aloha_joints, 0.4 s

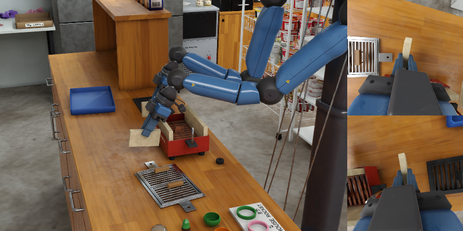R joints 28 5 112 9 -91 -18, 506 -402 99, 45 -6 -89, -14 -99 0, 15. L joints -35 37 64 -12 -71 28, 658 -135 109, 52 -12 -85, -15 -99 5, 15. Torso joints 831. Base. Camera 1221 1281 839, -39 -83 -40, -90 43 0
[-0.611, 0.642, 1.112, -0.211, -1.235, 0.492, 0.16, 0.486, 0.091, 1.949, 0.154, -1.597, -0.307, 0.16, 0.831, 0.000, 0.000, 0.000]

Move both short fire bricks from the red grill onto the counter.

[-0.606, 0.771, 0.764, -0.210, -1.143, 0.526, 0.00, 0.494, 0.086, 1.833, 0.157, -1.472, -0.333, 0.00, 0.831, 0.000, 0.000, 0.000]
